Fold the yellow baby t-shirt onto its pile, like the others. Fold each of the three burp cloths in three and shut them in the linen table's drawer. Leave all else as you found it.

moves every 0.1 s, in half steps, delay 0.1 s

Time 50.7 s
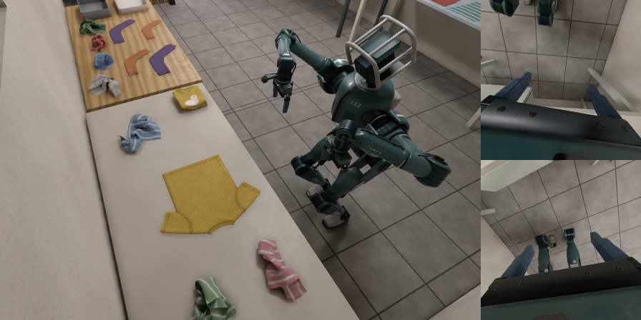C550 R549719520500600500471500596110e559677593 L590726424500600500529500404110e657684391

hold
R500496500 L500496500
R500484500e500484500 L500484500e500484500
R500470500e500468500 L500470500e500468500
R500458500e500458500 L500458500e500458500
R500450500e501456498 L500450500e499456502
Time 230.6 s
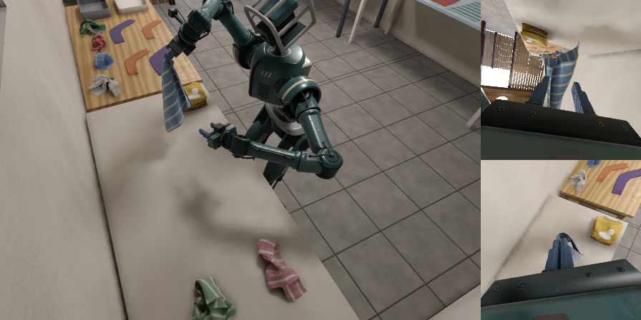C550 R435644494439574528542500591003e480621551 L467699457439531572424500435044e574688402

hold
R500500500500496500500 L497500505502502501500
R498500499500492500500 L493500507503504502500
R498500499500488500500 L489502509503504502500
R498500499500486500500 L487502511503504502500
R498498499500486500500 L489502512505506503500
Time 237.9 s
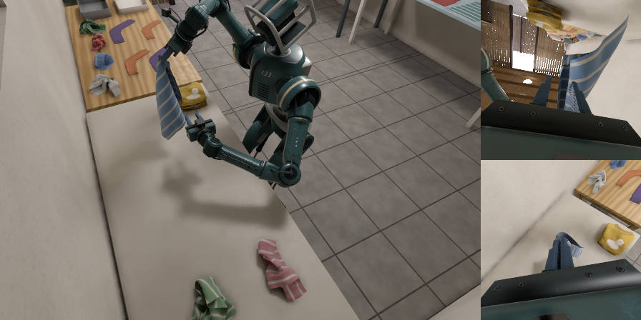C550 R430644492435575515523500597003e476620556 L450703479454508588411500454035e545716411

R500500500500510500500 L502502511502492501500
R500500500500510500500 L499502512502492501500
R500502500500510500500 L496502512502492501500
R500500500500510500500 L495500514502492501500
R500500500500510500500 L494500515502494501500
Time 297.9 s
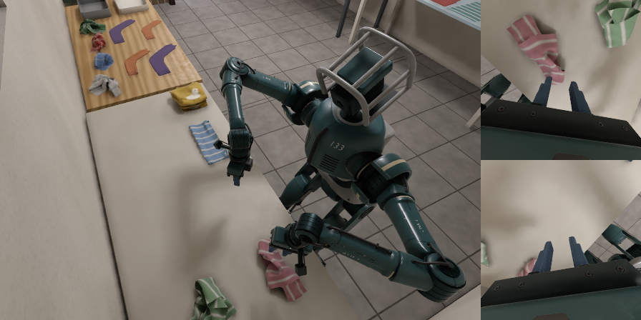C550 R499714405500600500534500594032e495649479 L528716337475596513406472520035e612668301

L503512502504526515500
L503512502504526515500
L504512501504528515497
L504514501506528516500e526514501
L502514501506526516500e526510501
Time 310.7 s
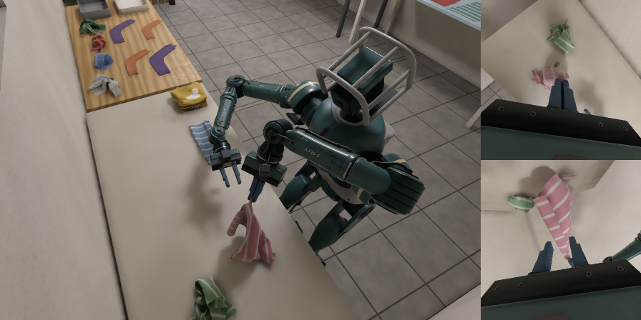C550 R495708395530517406595500531032e498694519 L507676360471588461414494550002e582626335

R501500498 L492460501491492499500e492484529
L492460501493492500500e492486529
L492460501492490501500e492488529
L492460501492490501500e492488529
L492462501492492501500e492490529
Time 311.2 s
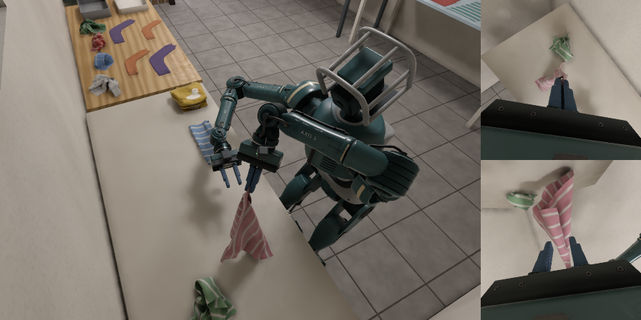C550 R496708395530514406595500530032e498696519 L505665360475584452410497543002e580622343

L493464500493492500500e493490527
L493464500494492501500e493492527
L493464500494492501500
L494466501494494501500
L494466501493494500500
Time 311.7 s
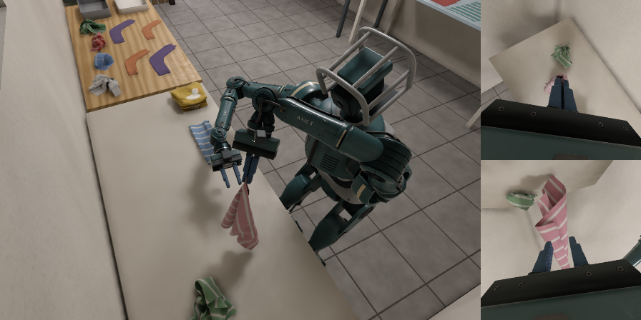C550 R496708395530514406595500530032e498696519 L503655360478581445407499536002e578620350

L494468501494494501500
L492470501494494501500
L493472500494494501500
L496474499494494501500
L497478500494496501500
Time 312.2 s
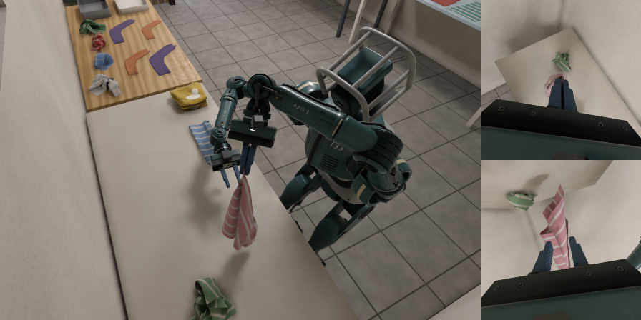C550 R496708395530514406595500530032e498696519 L501647361481578440405500531002e575619357

L497486500
L500496500500498500500
L500500500
hold
hold
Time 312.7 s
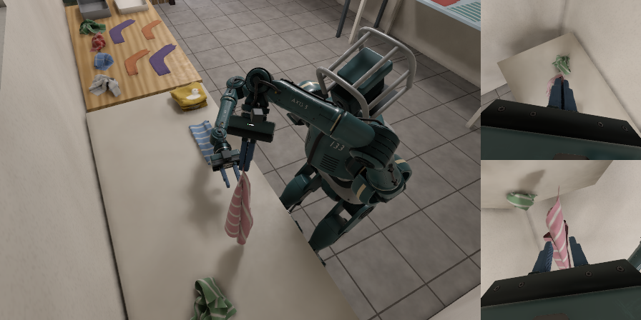C550 R496708395530514406595500530032e498696519 L501643361482577438404500528002e574619359

hold
hold
hold
hold
hold
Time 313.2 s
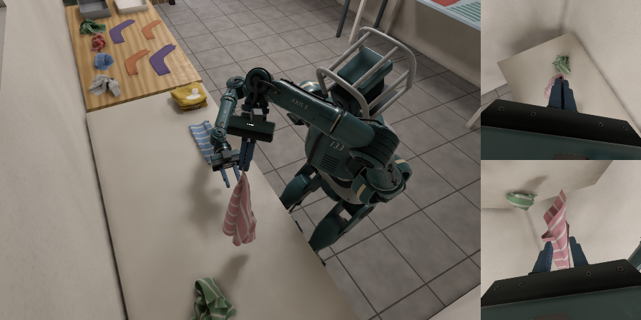C550 R496708395530514406595500530032e498696519 L500644361482577438404500528002e574619359

hold
hold
hold
hold
hold
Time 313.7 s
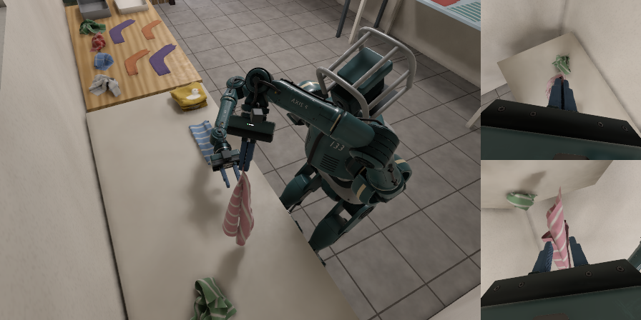C550 R496708395530514406595500530032e498696519 L500644361482577438404500528002e574619359

hold
hold
hold
hold
hold
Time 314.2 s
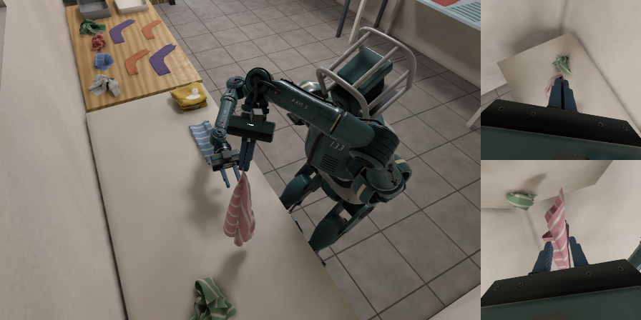C550 R496708395530514406595500530032e498696519 L500644361482577438404500528002e574619359

hold
hold
hold
hold
hold
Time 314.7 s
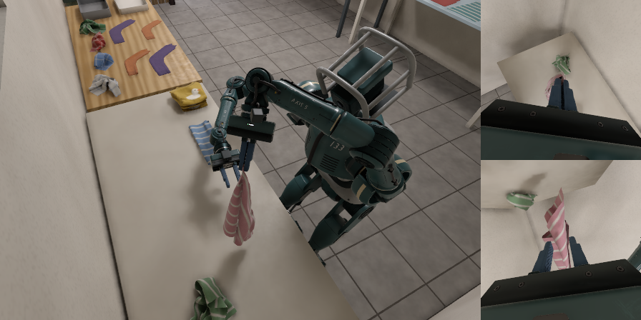C550 R496708395530514406595500530032e498696519 L500644361482577438404500528002e574619359

hold
hold
hold
hold
hold
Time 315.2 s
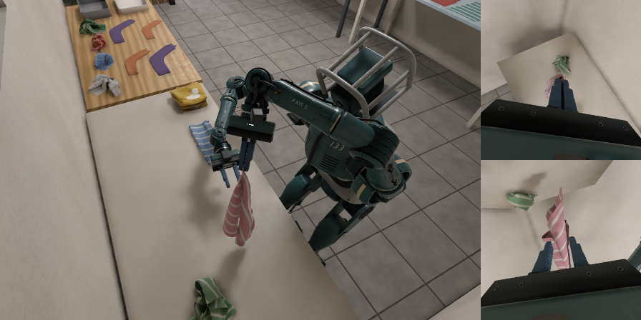C550 R496708395530514406595500530032e498696519 L500644361482577438404500528002e574619359

hold
hold
hold
hold
hold
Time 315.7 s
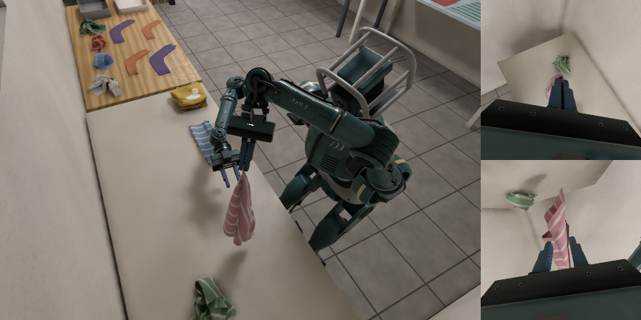C550 R496708395530514406595500530032e498696519 L500644361482577438404500528002e574619359

hold
hold
hold
hold
hold
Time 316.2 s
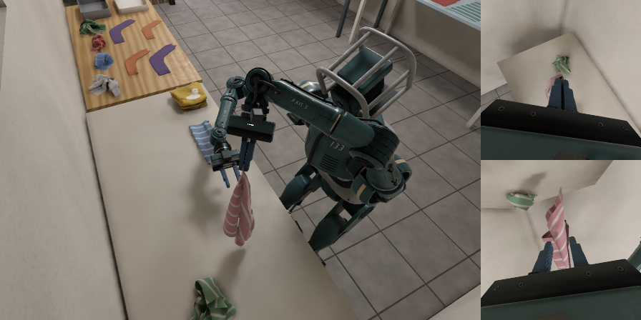C550 R496708395530514406595500530032e498696519 L500644361482577438404500528002e574619359

R500500500500502500500
R501496496498504499500
R504490491498508499500
R506488485498510499500
R506488485499512502500
R507490483500514500500
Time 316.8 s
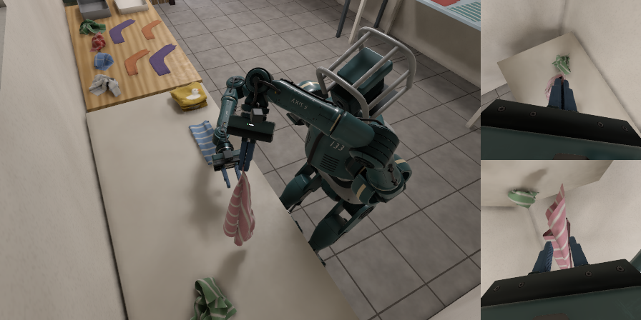C550 R496706393525513404597500525032e498695519 L500644361482577438404500528002e574619359

R506486482498516499500
R507486480497516500500
R504488481497518500500
R504488481497518500500
R503488478498518499500
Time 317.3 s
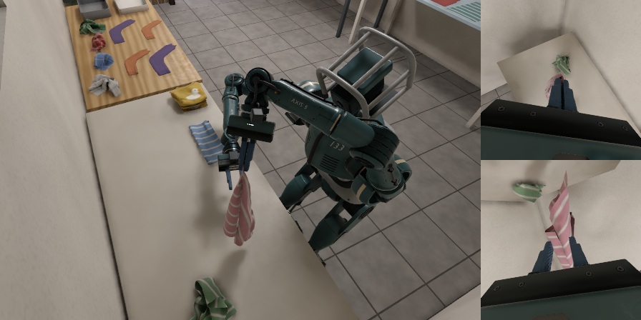C550 R498703388510512401599500510032e496690517 L500644361482577438404500528002e574619359

R503490478498518499500
R501490478497520500500
R502492480497520500500
R501494478498518499500
R501496478500518500500e488486465
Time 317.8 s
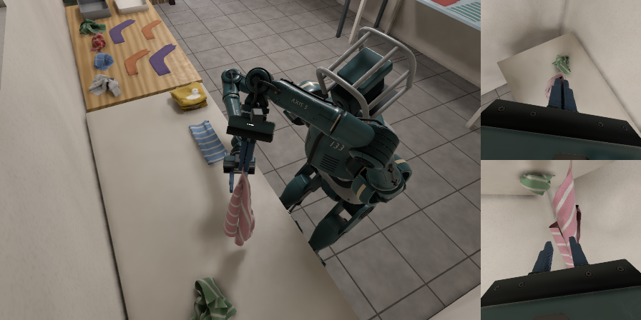C550 R498700382493509401600500493032e492680509 L500644361482577438404500528002e574619359

R499498480499520502500e488490462 Le504496505
R499496480497518500500
R499498480497518500500
R496502482498516499500
R493502483498516499500
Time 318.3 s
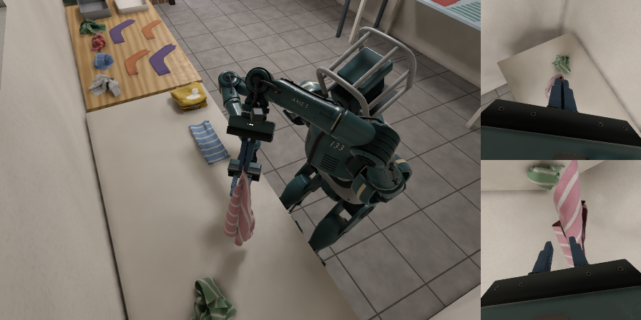C550 R498699376476508403597500476032e489677499 L501643361482577438404500528002e575618360

R492500484499514502500
R494500484499512502500
R495500487500512500500
R495502489498510499500
hold
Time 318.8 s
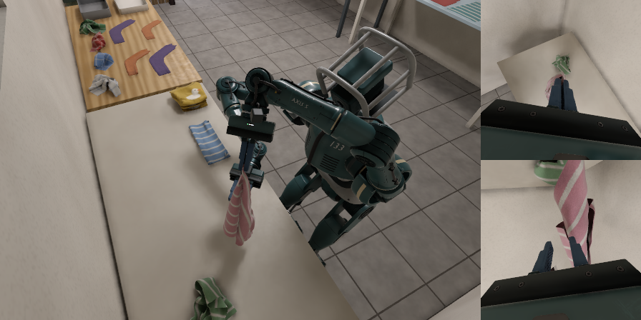C550 R496700372464507407593500464032e488677490 L500644361482577438404500528002e575618360

R498500499500502500500
hold
hold
hold
hold
R501502496
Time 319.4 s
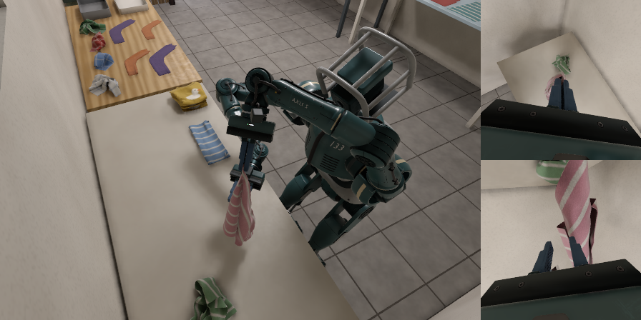C550 R496700371461507408592500461032e487677488 L500644361482577438404500528002e575618360

R501504488
R502506484
R497506480
R488506465
R481504450
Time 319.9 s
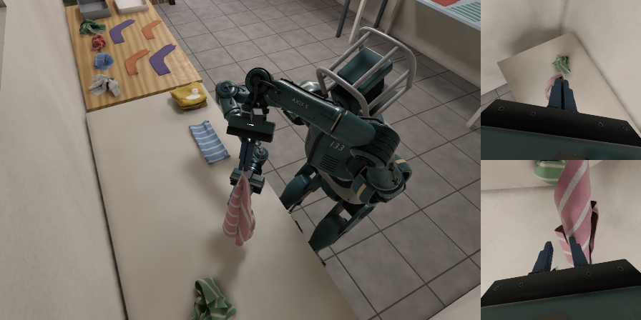C550 R495701367461507408592500461032e487678485 L500643361482577438404500528002e575618360

R480504452
R482504463
R488502479
R493500493
R497500498
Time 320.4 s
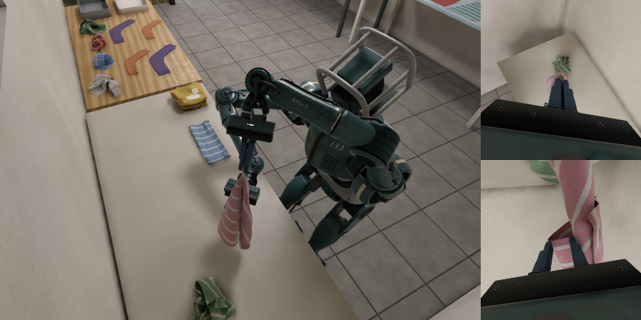C550 R491702358461507408592500461032e487679476 L500644361482577438404500528002e575618360

hold
hold
hold
hold
hold
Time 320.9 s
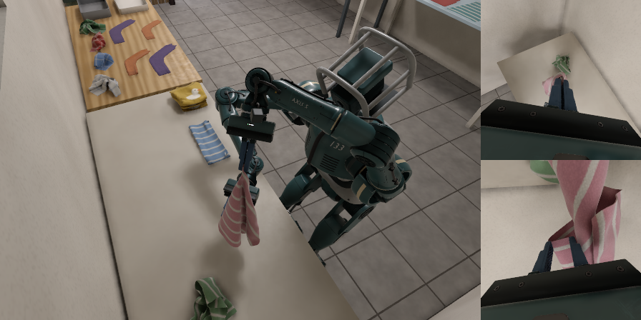C550 R491702357461507408592500461032e487679476 L500644361482577438404500528002e575618360

hold
hold
hold
hold
hold
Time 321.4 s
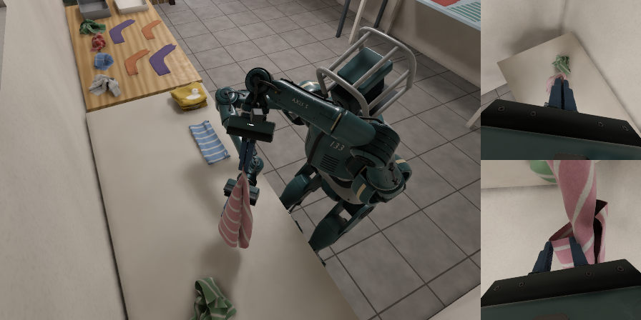C550 R491702357461507408592500461032e487679476 L500644361482577438404500528002e575618360

hold
hold
hold
hold
hold
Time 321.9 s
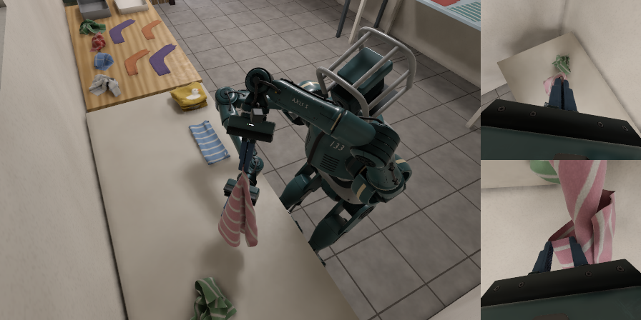C550 R491702357461507408592500461032e487679476 L500644361482577438404500528002e575618360

hold
hold
hold
hold
hold
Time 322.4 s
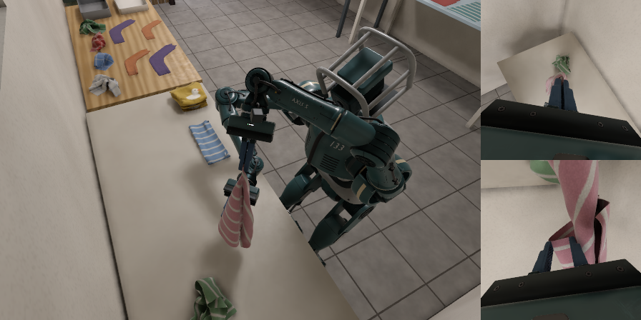C550 R491702357461507408592500461032e487679476 L500644361482577438404500528002e575618360

R502496518500500500503 L500496500
R503492534 L500494500
R503488541e501486537 L500490500
R502488538e502486536 L500490500
R498490530497500505500e502496528 L500488500
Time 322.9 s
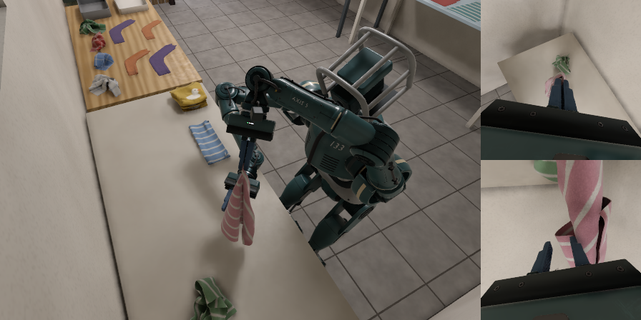C550 R491700364461507408592500461035e487678482 L500642361482577438404500528002e575618360

R495492521496500509500e500504524 L500488500
R492492514494498513500 L500486500
R494490513491498516503 L500486500
R494492513492498519500 L500486500
R494490513492498519500 L500486500
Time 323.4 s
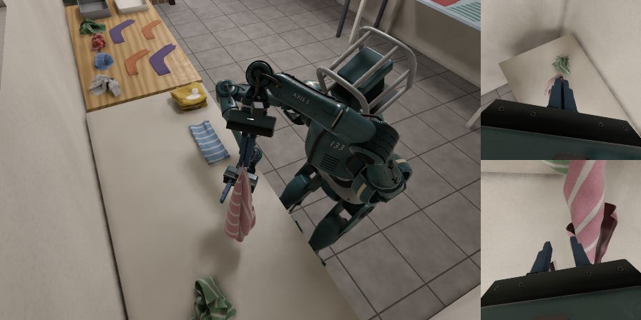C550 R490697369462497408592508462039e487679488 L500639361482577438404500528002e574617361

R494492513490498517500 L500484500
R494492513489496519500 L500484500
R494492513489496522500 L500484500
R495492511489498522500 L500484500
R496492509489498522500 L500484500
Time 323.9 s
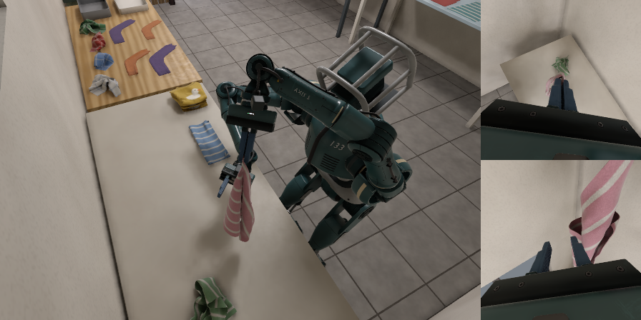C550 R488695373466482407590522463038e488685494 L500634361482577438404500528002e574617363

R493492510489496522500 L500484500
R493492510489496522500 L500484500
R497492508489496522500 L500484500
R497492508488498524500 L500484500
R495492507487498522503e500508500 L500484500
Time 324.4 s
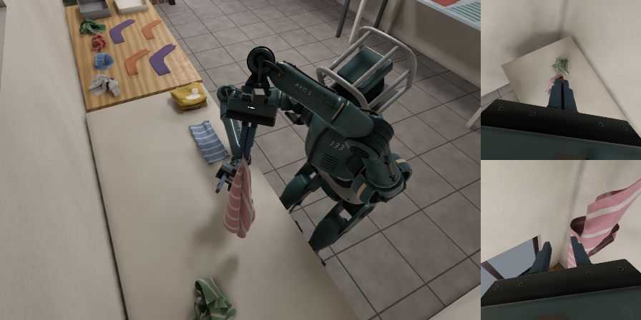C550 R487693375475467409585537463038e489691496 L500630361482577438404500528002e573617365

R495494507487498522500 L500486500
R497494505488496524500 L500486500
R498494503488496524500 L500486500
R499494502488496524500 L500488500
R500496500489496522500 L500490500
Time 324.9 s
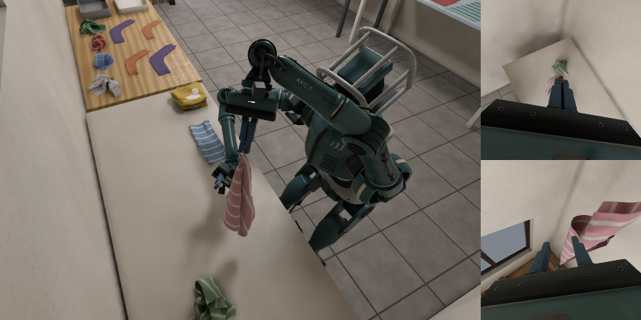C550 R486691377486452413577550460041e489693496 L500626361482577438404500528002e572618368

R499496502489498522500 L500490500
R499496502488498524500 L500490500
R500496500488496524500 L500492500
R500494497489496522500
R500494497489498522500
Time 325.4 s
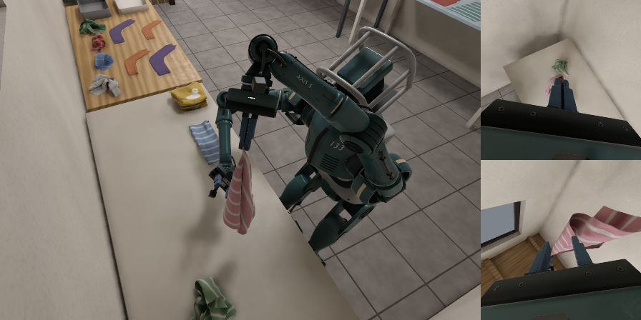C550 R486690377500442419566561457041e488694492 L500624361482577438404500528002e571618370

R501496496489498522500
R501498496489498522500
R501496496491498520500e497494473
R501496496489498519500
R502496494489496519500
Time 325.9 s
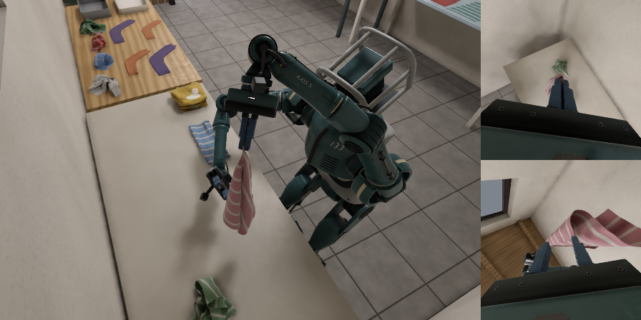C550 R486689376514436425554569451041e488694486 L500624361482576438404500528002e571618370

R500498493492496519500
R500498493493498517500
R502498494491498516500
R503498492491498516500
R503498492492498514500
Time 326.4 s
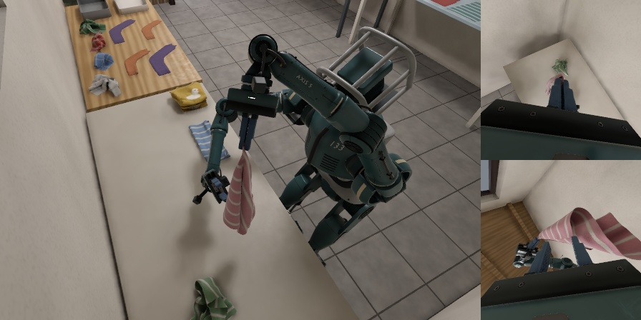C550 R486688374527433431544573447041e488694479 L500624361482576438404500528002e571618370

R502498494492498514500
R502498494494500513500
R502498494495500511500
R502500494495498511500
R501500496
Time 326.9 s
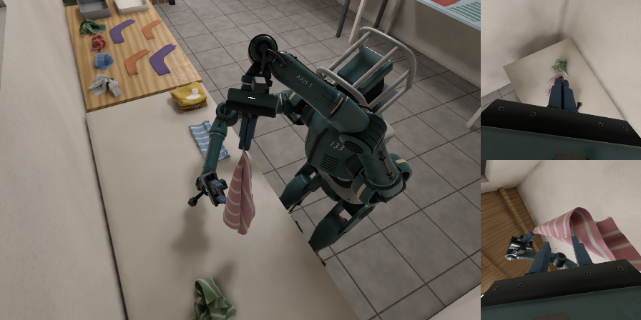C550 R487688372536433435535574443041e488695474 L500624361482576438404500528002e571618370

hold
hold
R502498497
R505496489
R508494486
R509492484
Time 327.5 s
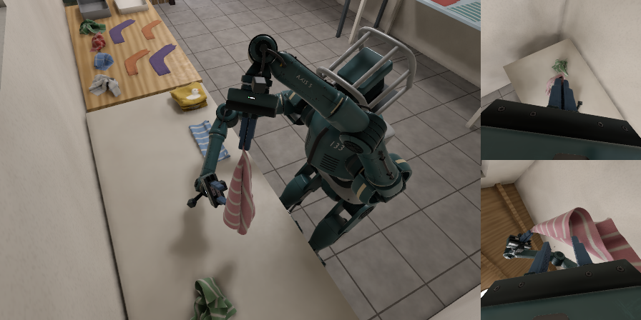C550 R487687371538433436534574442041e488695472 L500624361482576438404500528002e571618370

R509490484
R510490483
R510490483
R510488483
R510486483
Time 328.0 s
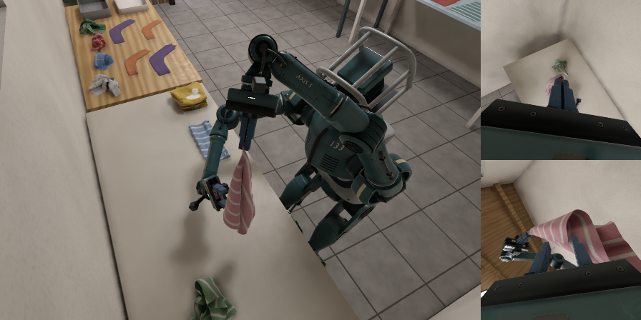C550 R490685366538433436534574442041e489694469 L500624361482576438404500528002e571618370

R509484484
R509484484
R509484487
R509486487
R506486487
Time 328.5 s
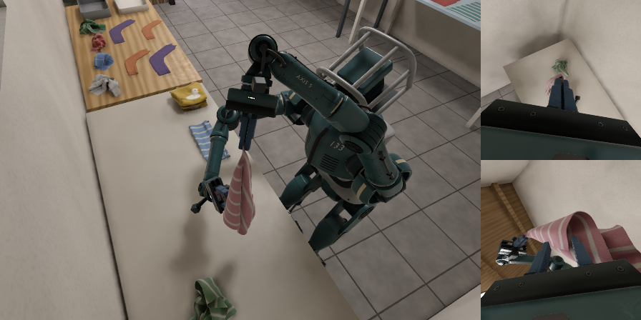C550 R492681362538433436534574442041e489693466 L500624361482576438404500528002e571618370

R504488491
R505488493
hold
R501498498
hold
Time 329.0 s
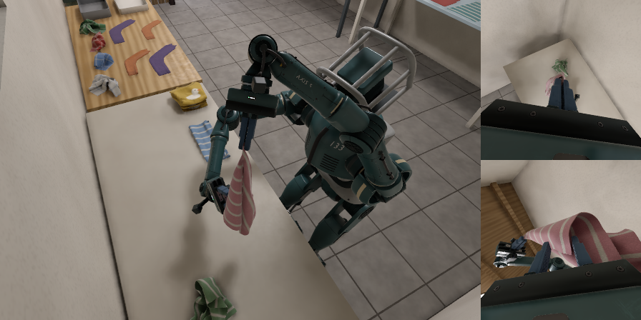C550 R494678360538433436534574442041e489692465 L500624361482576438404500528002e571618370

hold
R502496497
R503492495500500500494
R501492498
R499496502500500500492
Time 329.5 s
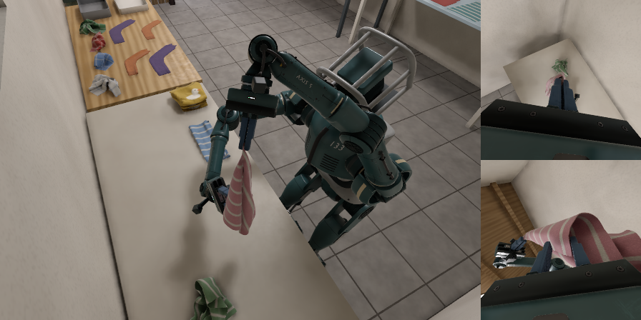C550 R494677359538433436534574442035e489691464 L500624361482576438404500528002e571618370

R498496503
R498496503500500500493
R498496503
R498496503500500500493
R498496503
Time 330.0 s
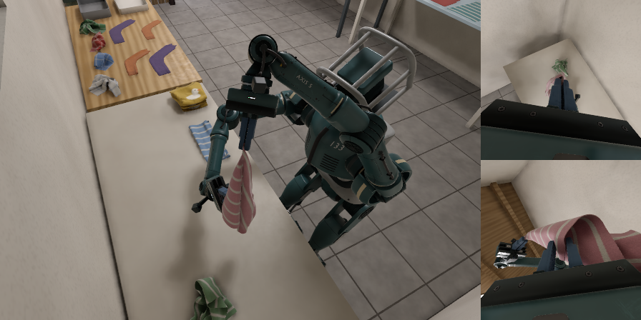C550 R494676360538433436534574442017e489691465 L500624361482576438404500528002e571618370

R500496503500500500495
R500496503
R498496503500500500494e499490502
R498496503500500500494
R499496502500500500495
